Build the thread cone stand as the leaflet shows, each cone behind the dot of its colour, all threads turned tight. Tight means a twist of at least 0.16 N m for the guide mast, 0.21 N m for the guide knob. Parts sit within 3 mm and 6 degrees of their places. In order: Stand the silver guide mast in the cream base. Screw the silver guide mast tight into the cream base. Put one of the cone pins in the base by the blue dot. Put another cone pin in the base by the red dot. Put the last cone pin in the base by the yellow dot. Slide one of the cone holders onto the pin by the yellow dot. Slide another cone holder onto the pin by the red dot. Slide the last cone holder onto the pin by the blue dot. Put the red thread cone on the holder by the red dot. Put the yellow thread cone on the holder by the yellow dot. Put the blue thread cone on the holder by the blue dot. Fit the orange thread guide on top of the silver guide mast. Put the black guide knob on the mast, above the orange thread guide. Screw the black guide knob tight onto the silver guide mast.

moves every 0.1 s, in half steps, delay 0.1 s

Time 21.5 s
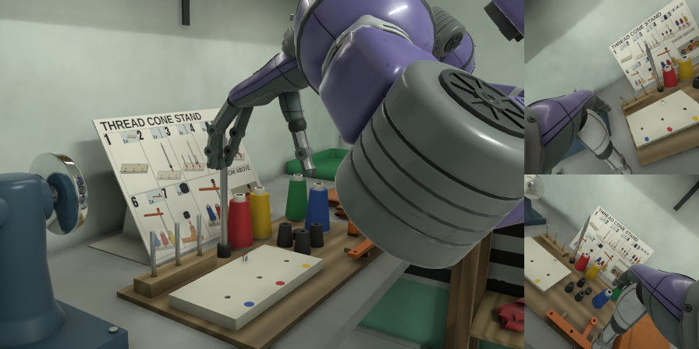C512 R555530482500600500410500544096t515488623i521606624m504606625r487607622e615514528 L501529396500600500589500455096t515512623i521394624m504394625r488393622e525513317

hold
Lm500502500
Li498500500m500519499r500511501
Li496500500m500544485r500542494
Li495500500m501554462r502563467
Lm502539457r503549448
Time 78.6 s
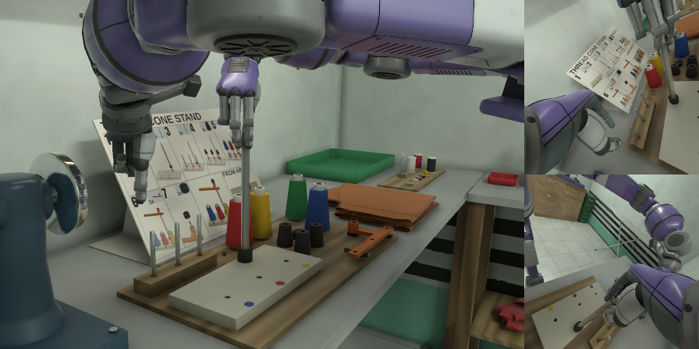C512 R492528447500600500496500400011t515534624i524560626m506560625r490540566e560491486 L455544420500600500527500404010t515471624i515436625m506457575r490460566e499485335

R501500502503508501500m500496500
R501500502503530501500t500499500m500498500
R502500504501560502500t500504499i499495500m500499499e542498559
R502502504500584500500t501509497i499492499m500497498r500500497
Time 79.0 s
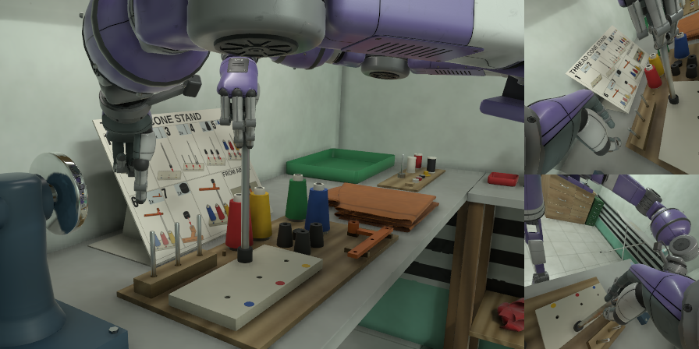C512 R492528447500600501487501401009t515535624i524560625m506558626r490540566e563491491 L455544420500600500527500404010t515471624i515436625m506457575r490460566e499485335

R504500503499600503500t502514496i499490498m500494497
R503502501499604503500t502512496i498491497r500500497e556466555
R502502499499600503500r500500497
R502500499498598501500t504510496
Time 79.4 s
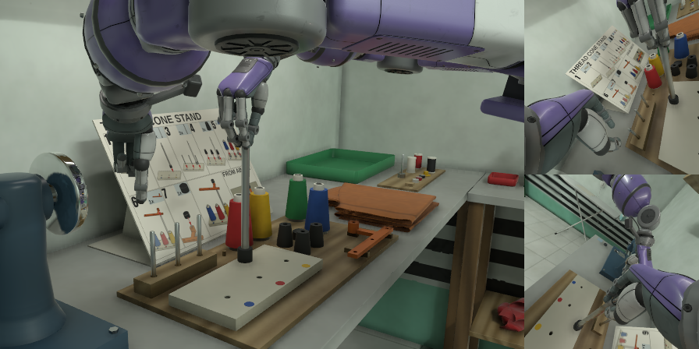C512 R493528447500600501428501431005t513538624i524558626m506557625r490540563e573484502 L455544420500600500527500404010t515471624i515436625m506457575r490460566e499485335

R502500499499598503500r500500497
R502500499499596503500r500501497e491450482
R501500497499600503500
R501500497498600501500i498491497r500501497
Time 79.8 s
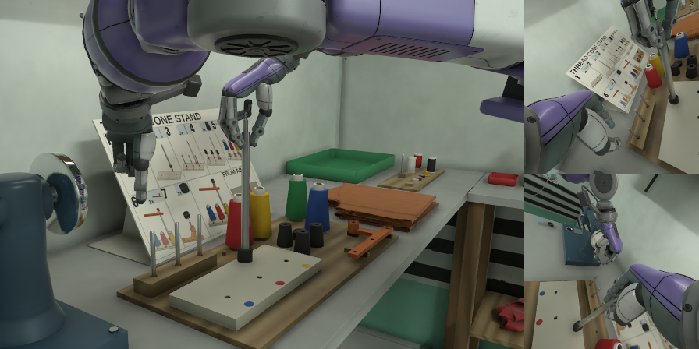C512 R494529447500600501400500492005t514538623i524558626m506557625r490541559e573475499 L455544420500600500527500404010t515471624i515436625m506457575r490460566e499485335

R501500497500588500500
R499498498501568502500
R502498499501542502500t505511497r500501499e478486468
hold
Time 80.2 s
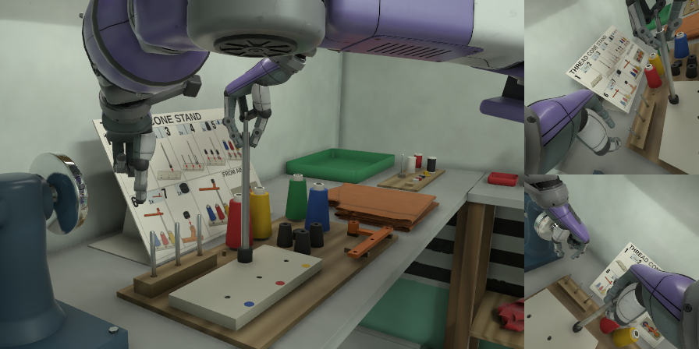C512 R493529446500600501411499546004t512537623i524557625m506557625r490542556e566472491 L455544420500600500527500404010t515471624i515436625m506457575r490460566e499485335

Rt508511496i498493497
hold
hold
R500498500t503505499i499496499m500498499
Rt499500500i500499500m500501500
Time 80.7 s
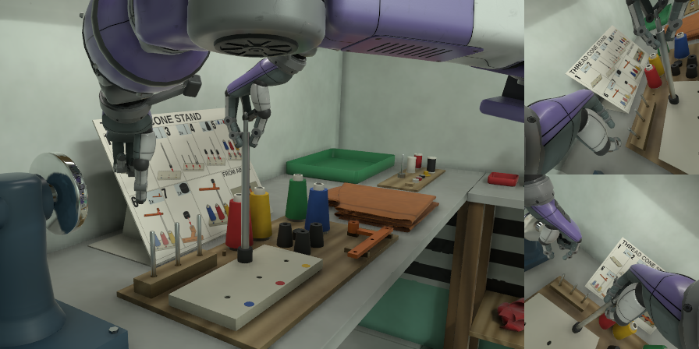C512 R494528447500600501413499549007t512537624i525559626m507558625r490543556e566471491 L455544420500600500527500404010t515471624i515436625m506457575r490460566e499485335

Rt499499500i500501500m500502500
Rt500499500m500502500
Rt500498500i499502500m500502500
Rt500497500i500503500m500504500
Rt501491500i500510499m500509500r500499504
Rt502487500i500512499m500512500r500499505
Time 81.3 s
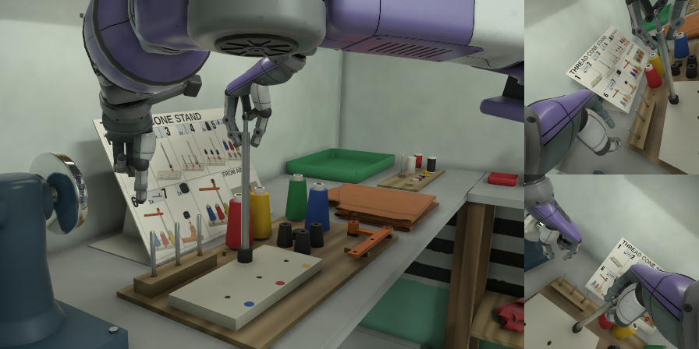C512 R494528447500600501413499549016t512532624i525564626m507563625r490542557e566471491 L455544420500600500527500404010t515471624i515436625m506457575r490460566e499485335

Rt502489501r500499506
Rt502493501r500499505
Rr500499505
Rt501499500
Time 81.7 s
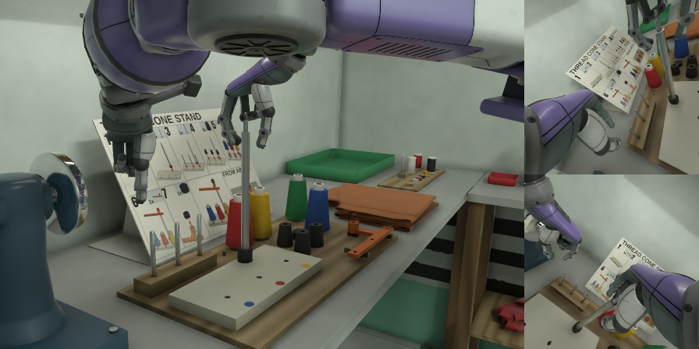C512 R494528446500600501413499549036t514521624i524573625m507572625r490541563e566471491 L455544420500600500527500404010t515471624i515436625m506457575r490460566e499485335

R501500502495502503500
R501502502487502506500
R501504506474502515500
R502506508460502524500
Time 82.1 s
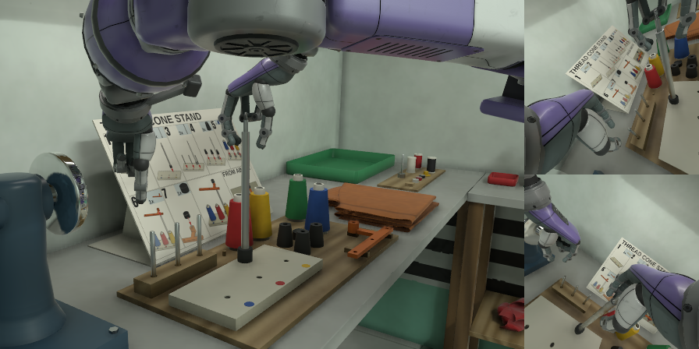C512 R493529446495600492414499550037t515521624i524573625m507572625r490541566e568474494 L455544420500600500527500404010t515471624i515436625m506457575r490460566e499485335

R503512510452504530500
R502522508451504528500e556562560
R501544506462502523500
R500568504476502514500
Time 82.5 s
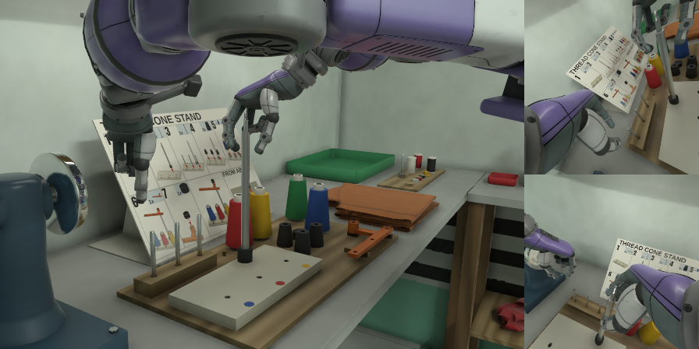C512 R493533447476590463415499553037t515521624i524573625m507572625r490541566e579486506 L455544420500600500527500404010t515471624i515436625m506457575r490460566e499485335

R501588502487500506500
R501594502e504562500
R500598500e502558495
R500596500e500558491
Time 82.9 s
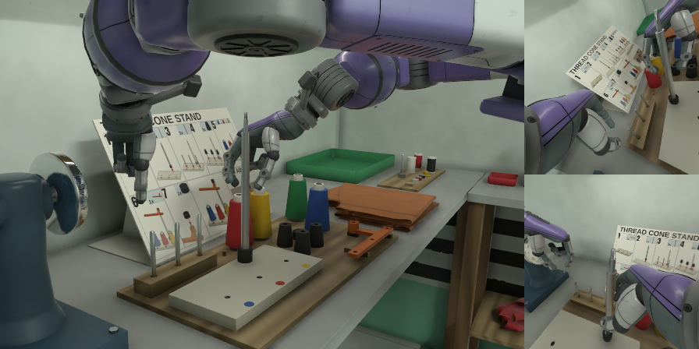C512 R493551447474587458415500553037t515521624i524573625m507572625r490541566e580500507 L455544420500600500527500404010t515471624i515436625m506457575r490460566e499485335

R500588500e502554490
R500590500e501554488
R498572501e501544488
R501550502e503532492
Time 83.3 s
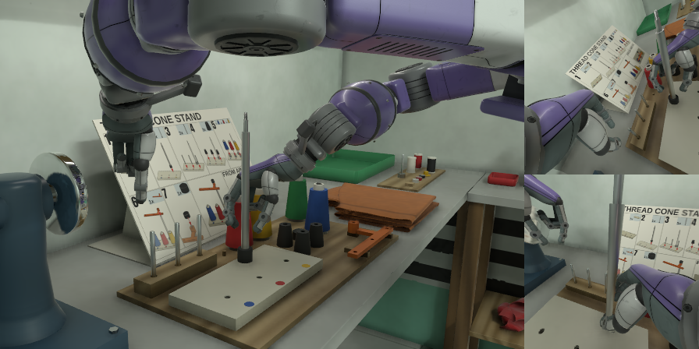C512 R493569447474587458415500552037t515521624i524573625m507572625r490541566e581510505 L455544420500600500527500404010t515471624i515436625m506457575r490460566e499485335

R501526502e502518495
Re501508497
R499500498
hold
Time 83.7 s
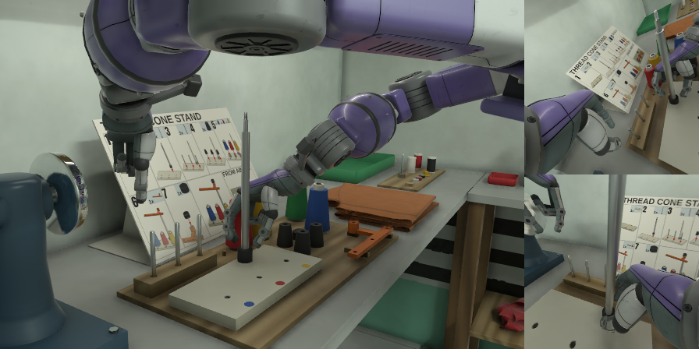C512 R493572447474587458415500553037t515521624i524573625m507572625r490541566e581512504 L455544420500600500527500404010t515471624i515436625m506457575r490460566e499485335

hold
R500500500
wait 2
R500506500
R500512500
R502520499
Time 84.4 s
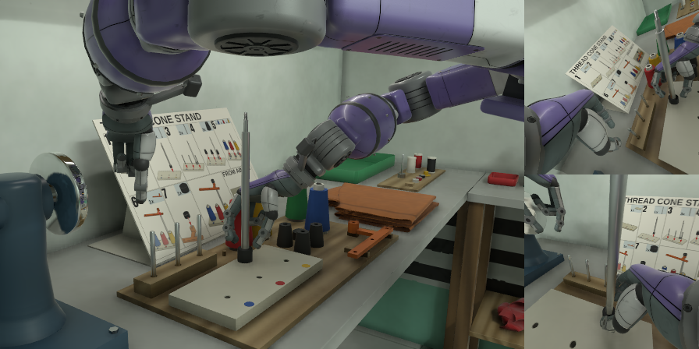C512 R493573447474587458415500553037t515521624i524573625m507572625r490541566e581513504 L455544420500600500527500404010t515471624i515436625m506457575r490460566e499485335

R502524499
R502522499
R502516499t500503500i499498500m500498500e499506498
R500508500t500505500i499496500m500496500
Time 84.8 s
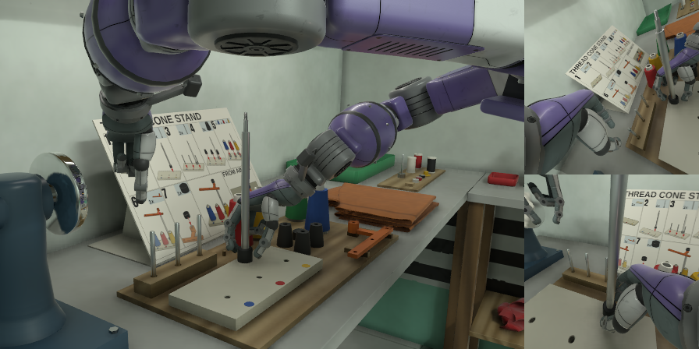C512 R493577447474587458415500553036t515521624i524573625m507572625r490541566e581516503 L455544420500600500527500404010t515471624i515436625m506457575r490460566e499485335

Rt500505500m500496500
Rt500504500i500496500m500496500
Rt500504500i500497500m500496500
Rt500504500i500497500m500496500
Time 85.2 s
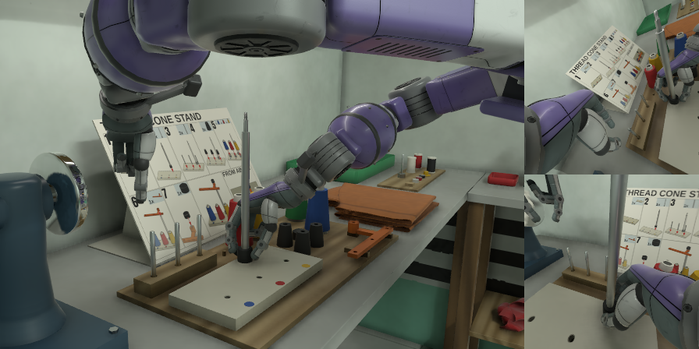C512 R493578447474587458415500553025t515527624i523568625m507567625r490541566e581516503 L455544420500600500527500404010t515471624i515436625m506457575r490460566e499485335

Rt500499500i500497500m500496500
Rt500499500i500497500m500501500
Ri500497501
Ri500496500
Rt500502500i500500499m500499500
